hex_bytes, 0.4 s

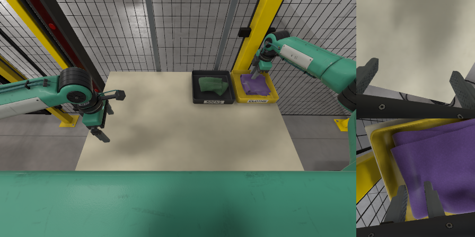R 412 575 632, -1 99 12, -1 12 -99, 26. L -263 494 270, -1 100 -1, 11 -1 -99, 110. Base. Head 0 58. Camera 1439, 0 85 52, 100 0 0

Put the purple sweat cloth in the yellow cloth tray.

63DA845A87088078028CF7FF8047FE800800800000800800800800800
